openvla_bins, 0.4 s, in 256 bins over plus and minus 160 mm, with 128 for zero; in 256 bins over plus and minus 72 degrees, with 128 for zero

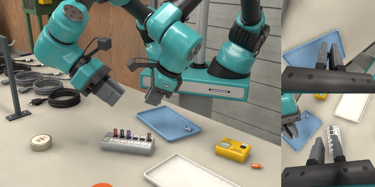R -62 6 746, 77 64 7, -24 38 -89, 20. L 33 14 860, -38 73 57, 1 -61 79, 9. Camera 435, -1 -92 -39

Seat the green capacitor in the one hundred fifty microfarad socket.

128 128 128 128 128 128 55 119 140 93 166 61 100 0
